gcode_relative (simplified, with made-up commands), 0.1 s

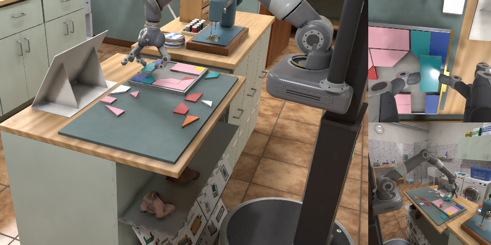R 726 -5 68, 4 1 -100, 99 15 4, 38, tips 0 -31 158, 30 114 166, 0 30 160, -30 108 170. Base. Camera -215 1496 756, 40 -78 -48, -88 -48 5

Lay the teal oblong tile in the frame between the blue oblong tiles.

G91 G1 X6.5 Y-12.1 Z-2.9 A0.0 B0.0 C-0.3 S23.0
